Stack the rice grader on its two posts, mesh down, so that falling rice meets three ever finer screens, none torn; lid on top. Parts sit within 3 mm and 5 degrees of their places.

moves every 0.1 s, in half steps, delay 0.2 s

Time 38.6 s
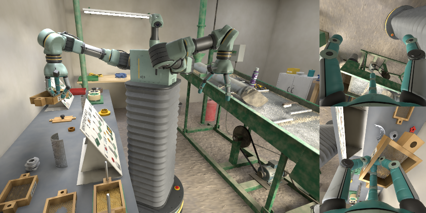C519 R389559442499600500400499498003t500487646i505505644m495506644e366500511 L569549441500600500407500536142t500582647i571459647m429459647e503510438

R631496456498494499500
R624498459500494500500
R604498466
R578498476
R544498488
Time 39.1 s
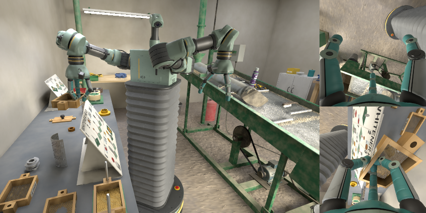C519 R417559432499600500400499494003t500487646i505505644m495506644e380499495 L569550441500600500407500536142t500582647i571459647m429459647e503510438

hold
hold
hold
hold
hold
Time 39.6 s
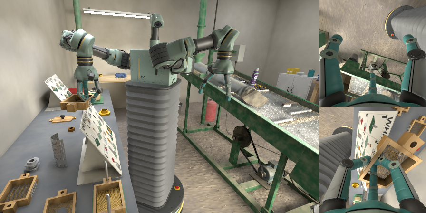C519 R425559430499600500400499493003t500487646i505505644m495506644e386499489 L569550441500600500407500536142t500582647i571459647m429459647e503510438

R500496503
hold
R498496503
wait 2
R499498504
hold
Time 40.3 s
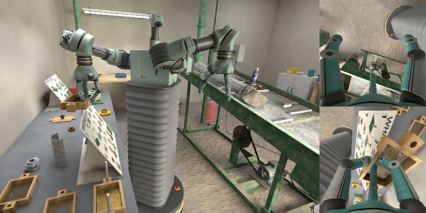C519 R424559430499600500400499493003t500487646i505505644m495506644e386499489 L569550441500600500407500536142t500582647i571459647m429459647e503510438

hold
B502501502
B509505508
B519510516
B529516525
R507502488502498501500 B537521533
